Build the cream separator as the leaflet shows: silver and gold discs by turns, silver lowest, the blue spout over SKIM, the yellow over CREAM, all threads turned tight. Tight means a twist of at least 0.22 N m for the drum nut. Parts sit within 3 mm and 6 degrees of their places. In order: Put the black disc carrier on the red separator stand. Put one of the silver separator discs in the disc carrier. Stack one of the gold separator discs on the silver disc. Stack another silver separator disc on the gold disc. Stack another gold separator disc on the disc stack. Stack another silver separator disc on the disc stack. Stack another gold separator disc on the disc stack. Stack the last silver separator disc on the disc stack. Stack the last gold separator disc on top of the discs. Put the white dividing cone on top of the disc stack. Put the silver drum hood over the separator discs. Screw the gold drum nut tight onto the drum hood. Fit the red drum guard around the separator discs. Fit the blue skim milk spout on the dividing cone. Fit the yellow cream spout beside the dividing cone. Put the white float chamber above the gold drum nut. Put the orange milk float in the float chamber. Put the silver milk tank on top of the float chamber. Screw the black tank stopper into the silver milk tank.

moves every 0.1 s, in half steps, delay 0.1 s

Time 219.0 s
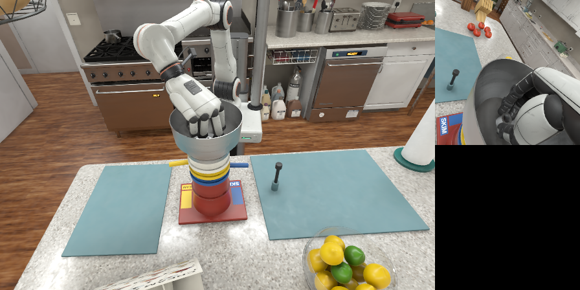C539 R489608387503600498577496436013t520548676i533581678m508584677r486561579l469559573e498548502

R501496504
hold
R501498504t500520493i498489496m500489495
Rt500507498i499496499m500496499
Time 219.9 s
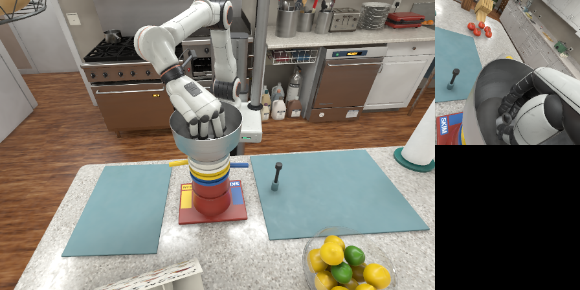C539 R489609387503600498577496436018t520545676i534584678m507586678r486561579l469559573e498548502

R498480502t501488500i500514500m501512500r500500505l500500504
R498464502i500514500m501512500r500498505l501497507
R501446504r500496506l501499504
R500432502t501498501i500503500r500497506l501497505
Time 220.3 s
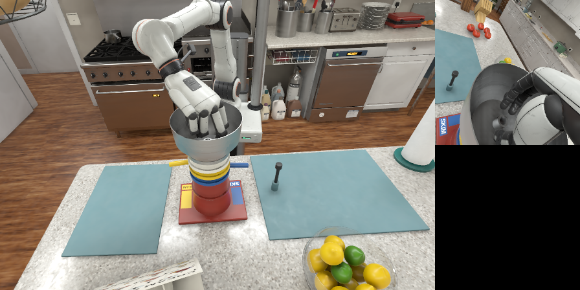C539 R489604387503600498577496436043t521534676i534599678m508599678r486559585l469557578e498548501

R500422502r500498505l501498504
R500424502r500500503l501498504
R500434502r500500503l501500503
R503448506
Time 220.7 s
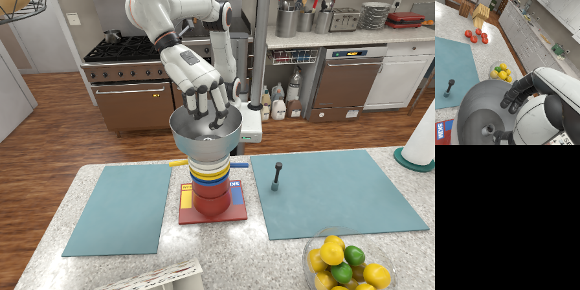C539 R489587387503600497577496436046t521533677i534600678m508600678r486556591l470555583e497549499

R516454526502502500500r500501502
R534458547502506500500
R557468570500508502500
R579486579500508502500
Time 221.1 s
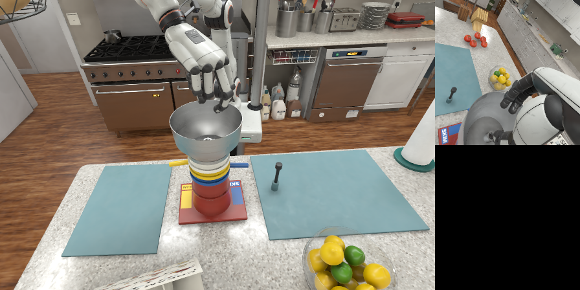C539 R494578394503600498575496434046t521533677i534600678m508600678r486557594l470555585e499548503

R596506570500506500500
R601524553500506500500
R602542533502506500500
R602556517502506500500
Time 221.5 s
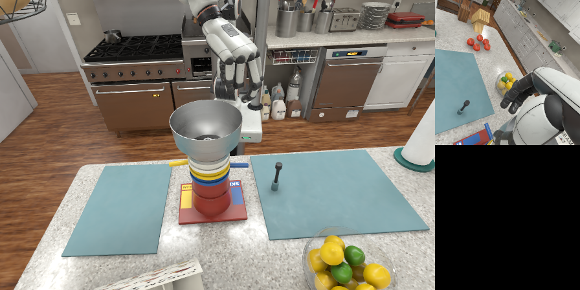C539 R515581408502600498571497430046t522533677i534600678m508600678r486557594l470555585e507545524

R595568499500506500500
R587578488500506498500
R578588480500506498500
R565594476498504498500
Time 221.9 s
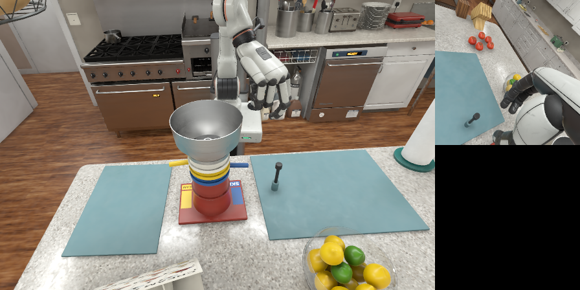C539 R536598407500600500567500426046t522533677i534600678m508600678r486557594l470555585e507545531

R555602475498504498500
R545608475
R531610479498502498500
R520606485
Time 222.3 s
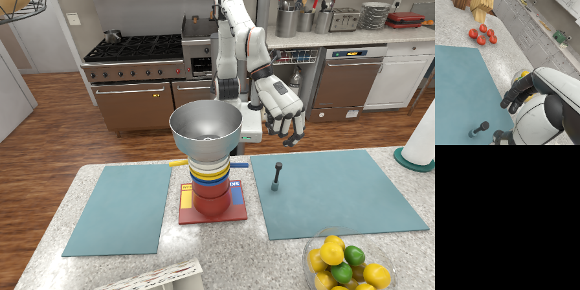C539 R548620402500600500566501424046t522533677i534600678m508600678r486557594l470555585e507545526

R511584490495502497500
R503562495
R500540498498502498500
R498526498
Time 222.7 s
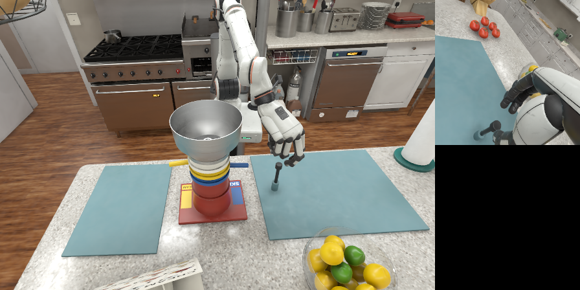C539 R550638400500600500565499424046t522533677i534600678m508600678r486557594l470555585e507545521

R498514500
hold
hold
R496514501t500501500i500499500m500499500
